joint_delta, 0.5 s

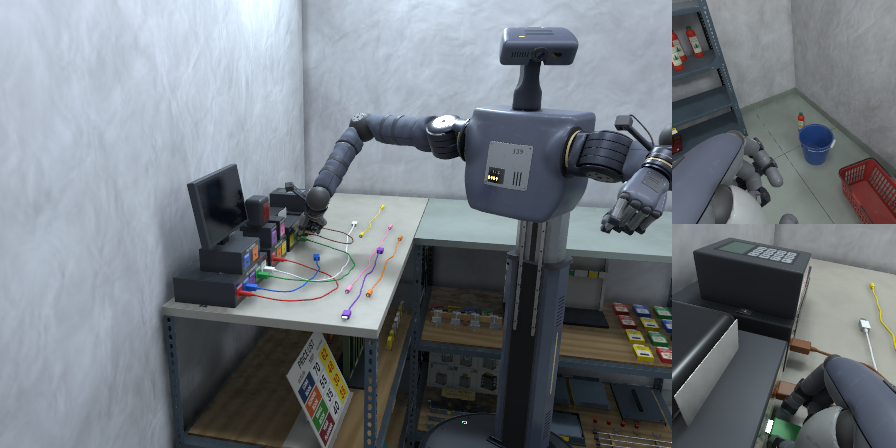R joints 63 94 -101 105 -130 91 7, 261 -654 37, 20 -44 -88, -89 -45 3, 4, tips 13 33 123, 15 60 126, 7 45 62, -11 43 56, -22 42 51. L joints 120 107 -96 133 -91 68 -121, 397 361 309, 17 -48 -86, -94 -34 0, 15, tips 17 -26 106, 17 -68 108, 7 -44 74, -10 -40 66, -21 -39 60. Torso joints 767. Base. Camera 1484 766 636, -67 -68 -29, -71 70 0

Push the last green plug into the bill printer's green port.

R498504502509495499504496t508530487i508465482m500500500r500500500l500500500 L500499499499500499500500t500500500i500500500m500500500r500500500l500500500 B500500500
